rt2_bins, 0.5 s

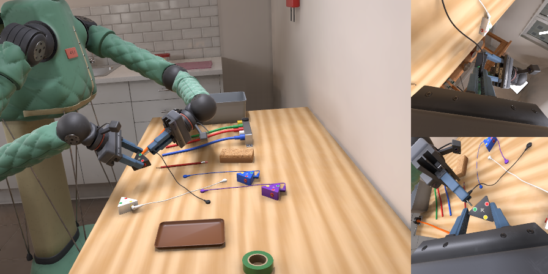R 563 -555 99, 62 49 -61, 25 -86 -44, 48. L 600 -516 111, -67 -61 -42, -13 -47 87, 8. Camera 961 -1620 524, -17 93 -32, 99 15 -8

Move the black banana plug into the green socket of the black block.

0 128 128 128 128 128 128 167 121 121 123 130 128 130 255
